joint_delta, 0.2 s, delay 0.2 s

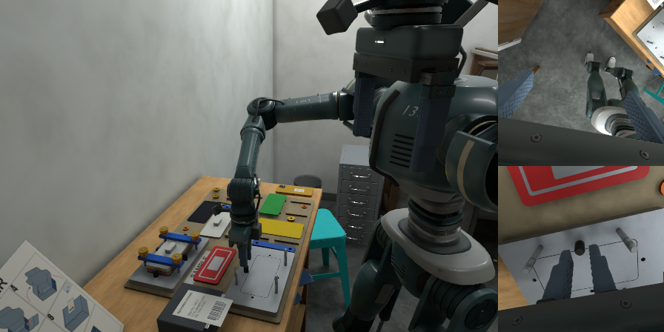R joints 84 27 -113 94 -97 65 -82, 442 -103 66, -1 0 -100, -47 -88 0, 21. L joints 152 59 -110 103 -51 116 -133, 331 301 525, 0 0 -100, 0 -100 0, 110. Torso joints 486. Base. Camera 549 628 649, -16 -91 -39, -98 18 -3

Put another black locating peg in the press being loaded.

R561617516575535542439500 B500500500
